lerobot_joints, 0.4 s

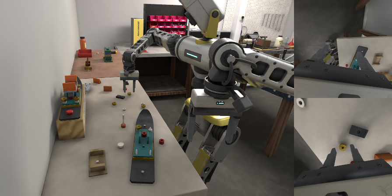R joints 62 97 -83 132 78 -72 -35, 266 -371 33, 0 0 -100, 95 -30 0, 44. L joints 124 86 -105 116 101 -106 96, 333 391 217, 0 0 -100, 90 -43 0, 88. Torso joints 420. Base. Camera 663 697 514, -40 -81 -42, -91 42 3
{"right_j1.pos": 61.5, "right_j2.pos": 97.1, "right_j3.pos": -82.7, "right_j4.pos": 132.1, "right_j5.pos": 78.2, "right_j6.pos": -72.0, "right_j7.pos": -35.2, "right_grip.pos": 40, "left_j1.pos": 124.2, "left_j2.pos": 85.5, "left_j3.pos": -105.0, "left_j4.pos": 115.8, "left_j5.pos": 100.7, "left_j6.pos": -106.2, "left_j7.pos": 95.8, "left_grip.pos": 80, "t1.pos": 419.6, "forward.pos": 0.0, "left.pos": 0.0, "turn_left.pos": 0.0}

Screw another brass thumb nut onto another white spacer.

{"right_j1.pos": 59.3, "right_j2.pos": 95.4, "right_j3.pos": -84.5, "right_j4.pos": 131.2, "right_j5.pos": 74.5, "right_j6.pos": -69.6, "right_j7.pos": -33.5, "right_grip.pos": 40, "left_j1.pos": 124.2, "left_j2.pos": 85.5, "left_j3.pos": -105.1, "left_j4.pos": 115.8, "left_j5.pos": 100.7, "left_j6.pos": -106.2, "left_j7.pos": 95.8, "left_grip.pos": 80, "t1.pos": 419.7, "forward.pos": 0.0, "left.pos": -0.1, "turn_left.pos": 0.0}
